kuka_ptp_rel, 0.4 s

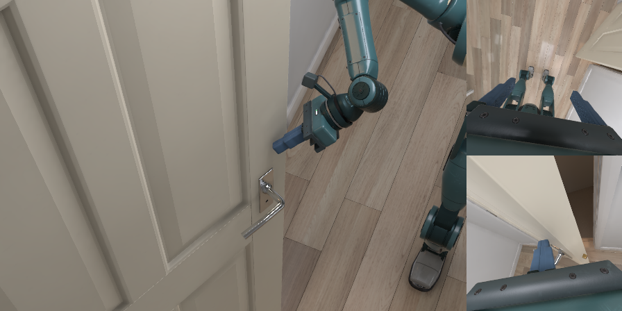R joints -13 120 9 119 -122 76 -54, 458 -499 1173, 47 -66 -58, -88 -34 -33, 0. L joints 108 12 -84 103 -71 95 -88, 351 -23 1147, 0 0 -100, 0 -100 0, 110. Torso joints 452. Camera 1253 -184 2480, -48 -25 -84, -41 91 -4

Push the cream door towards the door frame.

R: PTP_REL {A1 14.19, A2 -9.57, A3 -12.30, A4 -1.46, A5 -7.94, A6 2.19, A7 2.80}
L: PTP_REL {A1 0.08, A2 0.01, A3 0.07, A4 0.00, A5 0.09, A6 0.06, A7 0.02}
